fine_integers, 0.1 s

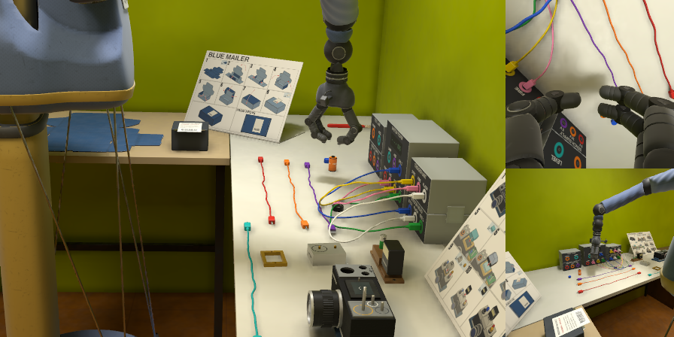R 725 -125 127, 4 9 -99, -69 73 4, 25, tips 0 -25 158, 15 23 160, -15 24 160. Base. Camera 90 -1874 640, 21 93 -31, 98 -22 3
72535,-12452,12719,-11318,28483,1056,2549,0,-2459,15843,1517,2314,15978,-1517,2367,15983,0,0,0

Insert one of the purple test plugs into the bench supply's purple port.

71926,-8710,12267,-14484,27021,1107,2493,0,-2456,15830,1517,2296,15978,-1517,2379,15975,2,7,3
